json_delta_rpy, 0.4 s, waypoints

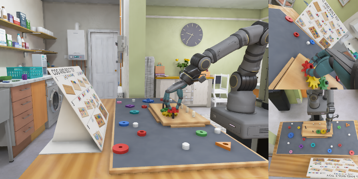R 483 160 84, 0 0 -100, 98 -18 0, 16, tips 12 24 105, 18 52 105, 3 53 105. Base. Camera 721 882 265, -10 -98 -14, -100 10 1

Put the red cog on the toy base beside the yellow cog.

{"arm": {"position": {"x": -0.1, "y": -0.1, "z": -26.5}, "grip": 0.02, "thumb": {"thumb_x": 1.1, "thumb_y": 11.4, "thumb_z": -2.9}, "index": {"index_x": -0.7, "index_y": -8.3, "index_z": -2.7}, "middle": {"middle_x": 0.4, "middle_y": -2.9, "middle_z": -1.4}}, "base": {"forward": 0.1, "left": 0.0, "turn_left": 0.0}}
